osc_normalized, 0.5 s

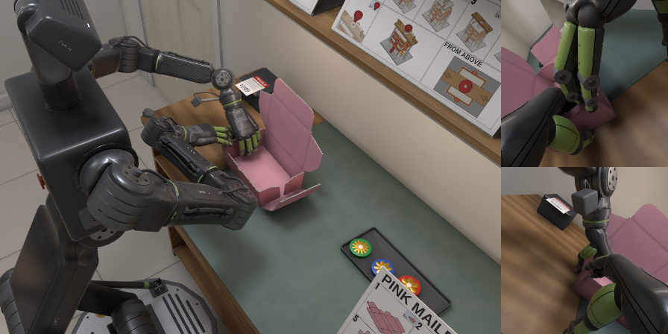R 360 128 866, 25 4 -97, 97 7 25, 96, tips 15 -12 123, 21 106 124, 3 112 122, -12 107 122, -28 104 102. L 464 121 816, 1 -5 -100, 1 100 -5, 5, tips 15 -35 124, 20 -55 124, 4 -56 124, -13 -60 121, -27 -60 109. Base. Camera -70 -857 1893, 35 60 -72, 86 -51 -1

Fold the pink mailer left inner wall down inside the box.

[0.000, 0.000, 0.000, 0.000, 0.000, 0.000, -0.88, 0.000, 0.000, 0.000, 0.000, 0.000, 0.000, 0.006, -0.048, 0.010, 0.000, 0.000, 0.000, 0.000, 0.000, 0.000, 0.002, -0.002, -0.001, 0.000, 0.000, 0.000, 0.99, 0.000, 0.000, 0.000, 0.000, 0.000, 0.000, 0.000, 0.000, 0.000, 0.000, 0.000, 0.000, 0.000, 0.000, 0.000, 0.000, 0.000, 0.000]
